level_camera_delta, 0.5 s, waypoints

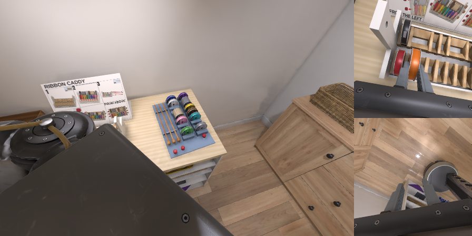R 572 393 -39, 0 100 0, -49 0 -87, 40. L -534 591 318, -15 85 51, 96 0 28, 18. Base. Head 40 50. Camera 707, 0 77 64, 100 0 0

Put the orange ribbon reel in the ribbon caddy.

R500500500 L498503504483501495492 B500500500 E500500
